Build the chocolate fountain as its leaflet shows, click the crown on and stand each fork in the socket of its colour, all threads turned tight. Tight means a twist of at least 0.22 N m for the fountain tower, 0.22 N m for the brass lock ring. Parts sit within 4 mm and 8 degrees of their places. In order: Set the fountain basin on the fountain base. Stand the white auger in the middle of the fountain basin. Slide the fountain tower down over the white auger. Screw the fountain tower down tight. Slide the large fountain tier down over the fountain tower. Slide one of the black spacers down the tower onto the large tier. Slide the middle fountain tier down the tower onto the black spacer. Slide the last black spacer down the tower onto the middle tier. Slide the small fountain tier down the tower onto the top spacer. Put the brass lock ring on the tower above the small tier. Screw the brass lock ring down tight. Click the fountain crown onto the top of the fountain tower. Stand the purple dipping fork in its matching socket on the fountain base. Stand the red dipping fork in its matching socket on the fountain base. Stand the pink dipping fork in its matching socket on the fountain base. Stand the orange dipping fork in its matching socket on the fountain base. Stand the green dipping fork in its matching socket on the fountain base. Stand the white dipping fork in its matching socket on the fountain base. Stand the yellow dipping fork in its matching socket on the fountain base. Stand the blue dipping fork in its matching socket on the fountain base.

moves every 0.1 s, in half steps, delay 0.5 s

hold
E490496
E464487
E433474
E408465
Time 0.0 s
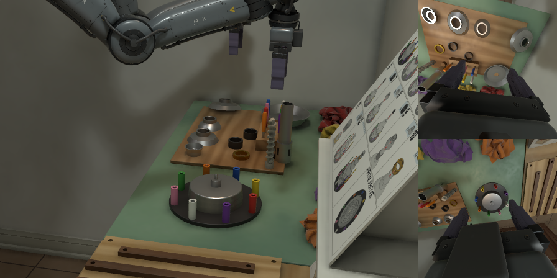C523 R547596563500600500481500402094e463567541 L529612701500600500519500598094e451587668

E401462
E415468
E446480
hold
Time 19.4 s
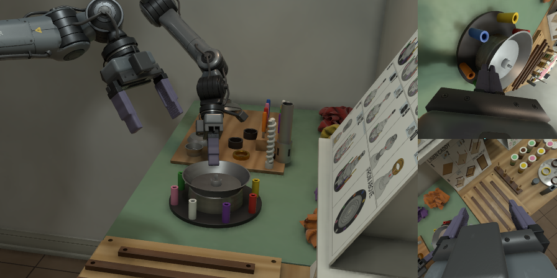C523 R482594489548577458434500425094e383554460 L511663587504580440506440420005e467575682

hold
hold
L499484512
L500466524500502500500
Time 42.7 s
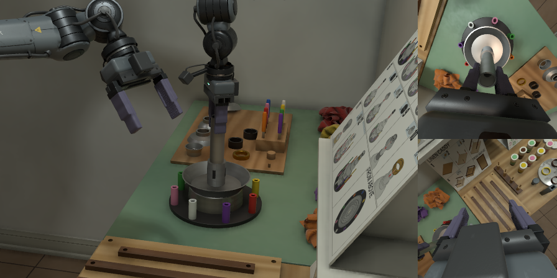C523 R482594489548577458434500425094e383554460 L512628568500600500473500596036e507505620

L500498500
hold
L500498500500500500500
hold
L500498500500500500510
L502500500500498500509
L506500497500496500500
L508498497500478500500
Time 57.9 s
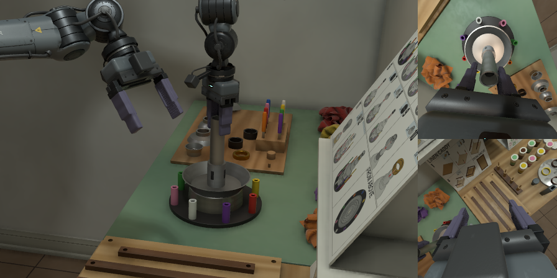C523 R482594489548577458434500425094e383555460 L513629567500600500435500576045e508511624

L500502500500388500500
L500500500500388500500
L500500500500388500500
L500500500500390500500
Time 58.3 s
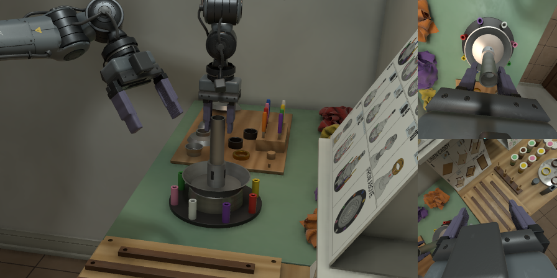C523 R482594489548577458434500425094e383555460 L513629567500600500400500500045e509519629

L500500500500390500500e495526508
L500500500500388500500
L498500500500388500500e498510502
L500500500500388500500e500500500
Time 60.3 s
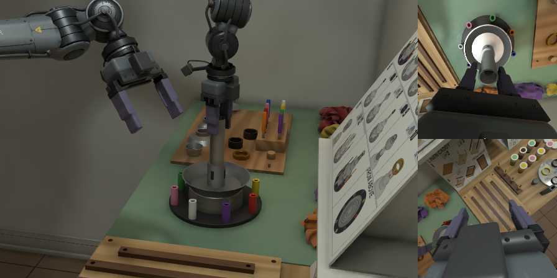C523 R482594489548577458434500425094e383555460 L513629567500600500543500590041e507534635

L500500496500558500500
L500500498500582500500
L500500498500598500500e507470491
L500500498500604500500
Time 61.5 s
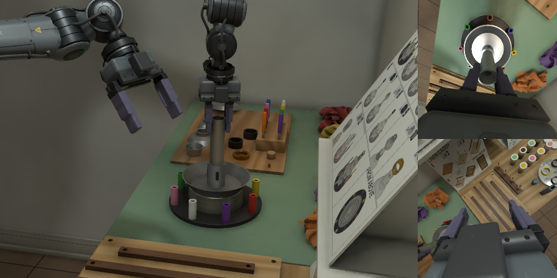C523 R482594489548577458434500425094e383554460 L512629567500600500600500492036e509524631

L506500501500538498500e501482490
L506500501500564498500
L508500501500586498500
L508500501500572498500
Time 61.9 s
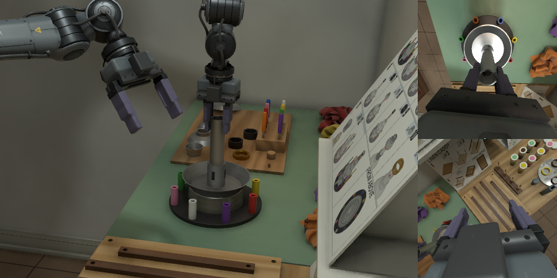C523 R482594489548577458434500425094e383554460 L512629567500600500593500464036e509522630

L508500499500546498500
L510500499500536498500
L510500499500534498500e499484486
L510500499500534498500
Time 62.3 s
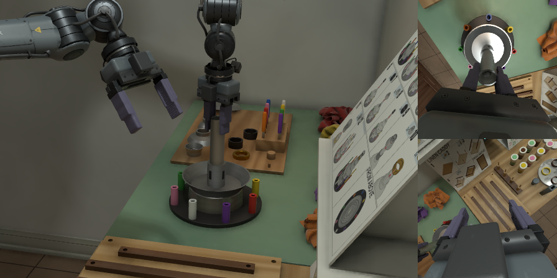C523 R482594489548577458434500425094e383554460 L512629567500600500570500428036e509519628

L510500499500538498500
L510500497500564498500
L510500497500586498500e497486486
L510500497500572498500e497492492
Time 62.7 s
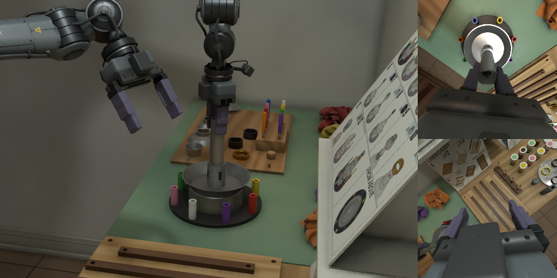C523 R482594489548577458434500425094e383555460 L512629567500600500535500406036e509514626

L510500495500546500500e497496492
L510500495500536500500e498502500
L510500495500534498500e500508502
L510500495498534498500e502502498
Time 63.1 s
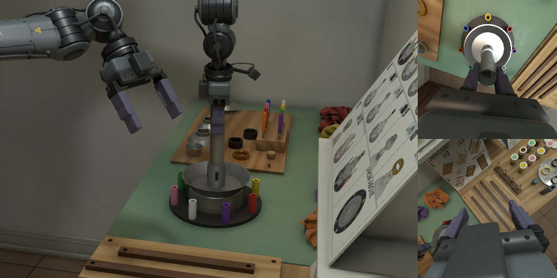C523 R482594489548577458434500425094e383555460 L512629568500600500488500401036e508510623

L510500495498538498500e501498494
L509500493498564498500e500500496
L507500493498586498500e500506504
L507500493498572498500e500504504
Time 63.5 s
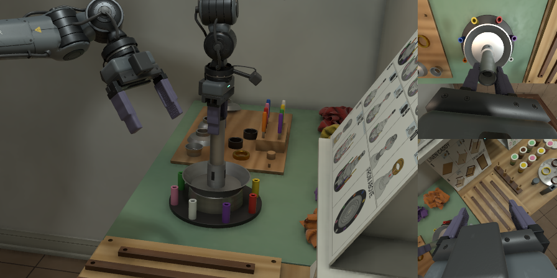C523 R482594489548577458434500425094e383554460 L512629568499600500457500410036e508511623

L507500493498546498500e500498496
L507500493498536498500e500498496
L507500493498534500500e500504502
L505500494498534500500e502506500
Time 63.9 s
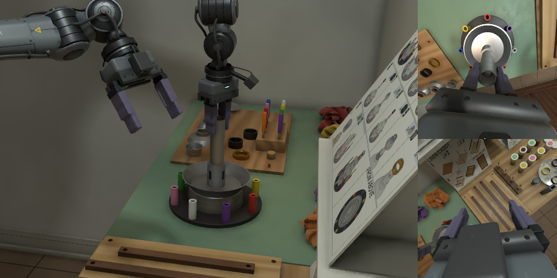C523 R482594489548577458434500425094e383554460 L512629568500600501420500440036e508510623

L505500492498538500500
L505500492498564500500e500502496
L505500492498590500500e500506502
L505500492498602500500e500506502
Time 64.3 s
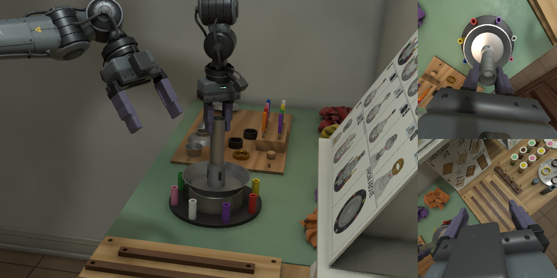C523 R482594489548577458434500425094e383554460 L512629568500600500406500466036e508510623

L503500492498604500500e500502498
L503500492498604500500e500502498
L501500494500598500500
L498500498500478500500e500500500
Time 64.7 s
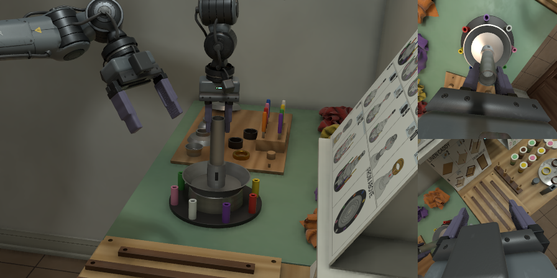C523 R482594489548577458434500425094e383555460 L513629568500600500402500517036e508510623

hold
hold
hold
hold
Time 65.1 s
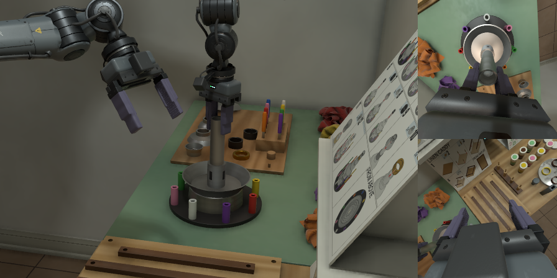C523 R482594489548577458434500425094e383555460 L513630568500600500442500581036e508509622

L500500498500524500500e500504502
L500500498500550502500
L500500498500558502500e497494494
L500500500500556500500
L500500500500548500500
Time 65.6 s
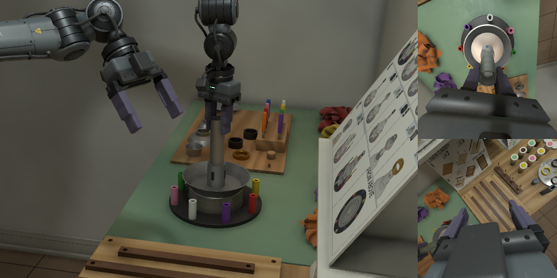C523 R482594489548577458434500425094e383555461 L513630568501600501422500563035e508510623

L502500500500534500500
L500498500500518500500
hold
hold
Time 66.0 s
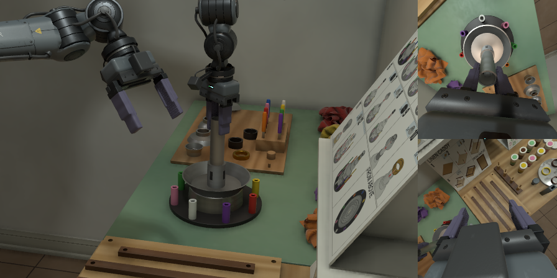C523 R482594489548577458434500425094e383555460 L513630568501600500443500582035e508510623

hold
hold
L502498502
hold
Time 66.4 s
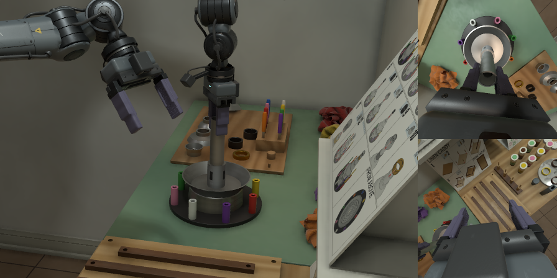C523 R482594489548577458434500425094e383555460 L513630568500600500466500594036e508508621

L504496502
hold
hold
L502496502500500500516
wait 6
L500502500
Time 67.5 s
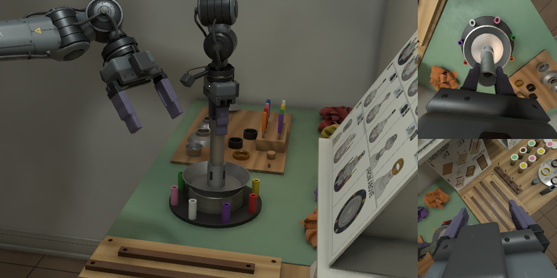C523 R482594489548577458434500425094e383555460 L513630568500600500467500594037e508508621

hold
hold
hold
hold
hold
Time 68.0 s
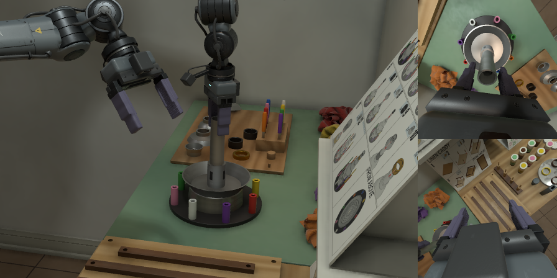C523 R482594489548577458434500425094e383555460 L513629568500600500467500594052e508507621

hold
L498502498
hold
L500500500
hold
L500496500
L500480500
L500462502
L502454504500498500500
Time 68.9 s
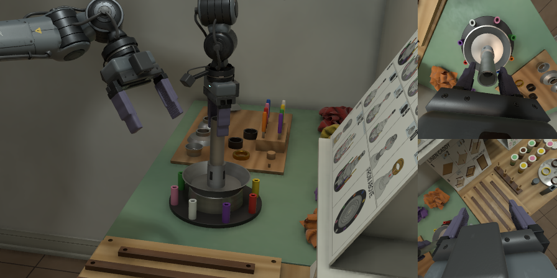C523 R482594489548577458434500425094e383555460 L513630568500600500467500594052e508508621

L501452510502494500500
L503462530502486498500
L503476556502478496500
L505492586502468496500
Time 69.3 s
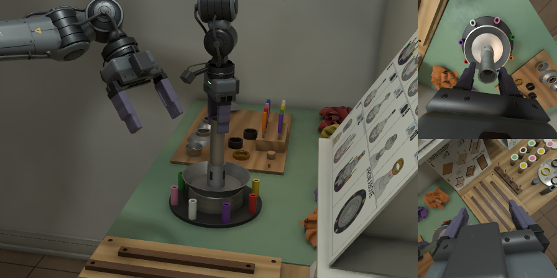C523 R482594489548577458434500425094e383555460 L513625568500600500467500594052e508504622

L507504606501456494500e517508601
L508514618499446492500e513538625
L506520620499440490500e503560634
L506524622499436488500e493554629
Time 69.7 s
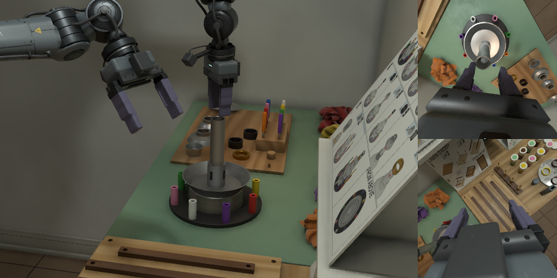C523 R482594489548577458434500425094e383555461 L513617575502600501457500590052e510498630

L510526620499432486503e482536614
L508530620497426486500
L508530618493424485505e458538614
L508532620492422483500e448540617
